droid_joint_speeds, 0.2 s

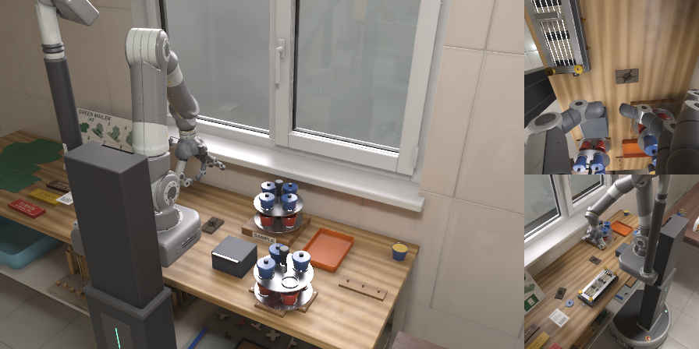R joints -2 3 20 136 -20 50 21, 380 108 229, 0 -7 -100, 99 -13 0, 23, tips 0 -24 158, 30 122 159, 0 22 160, -30 124 157. Torso joints 786. Base. Camera -849 -876 1098, 76 44 -48, 49 -87 0

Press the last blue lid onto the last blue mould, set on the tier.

[-0.26, 0.05, 0.25, -0.03, -0.04, -0.04, -0.15, 0.85, 0.000, 0.000, 0.000, 0.000, 0.000, 0.000, 0.000, 0.000, 0.000, 0.000, 0.000, 0.000, 0.000, 0.000, 0.000, 0.00]
